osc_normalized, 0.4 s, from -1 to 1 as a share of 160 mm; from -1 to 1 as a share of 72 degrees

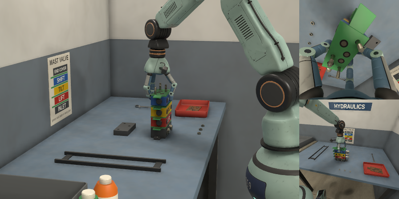R 267 -401 145, 2 -2 -100, 92 -40 2, 46, tips 0 -53 146, 16 12 144, -16 12 144. Base. Camera 583 1232 505, -17 -96 -22, -98 17 0

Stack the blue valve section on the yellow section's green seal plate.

[-0.001, 0.001, -0.049, -0.001, -0.005, 0.006, 0.28, 0.000, -0.211, 0.041, 0.014, 0.122, 0.026, -0.014, 0.127, 0.032, 0.000, 0.000, 0.000]
